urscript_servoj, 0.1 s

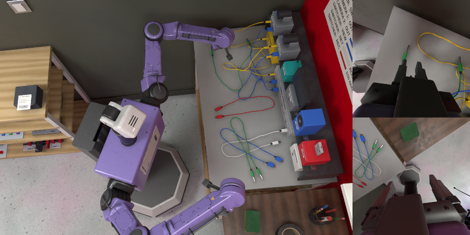R joints 139 26 66 82 90 121 -172, 489 -114 307, 0 0 -100, 0 -100 0, 94. L joints 59 118 112 105 -64 -108 147, 256 676 79, -20 32 -93, 84 54 1, 26. Torso joints 687. Base. Camera 422 -269 1528, -17 32 -93, 95 30 -7
servoj([2.4228, 0.4543, 1.1597, 1.4245, 1.5795, 2.1133, -3.0048]) # right
rq_move(0) # right
servoj([1.0349, 2.0656, 1.9499, 1.8330, -1.1177, -1.8810, 2.5698]) # left
rq_move(185) # left
set_torso([0.687])
set_base([0.000, 0.000, 0.0000])

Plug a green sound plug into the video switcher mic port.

servoj([1.0122, 2.0773, 1.9172, 1.8493, -1.1035, -1.8571, 2.6598]) # left
set_base([0.000, 0.000, 0.0001])
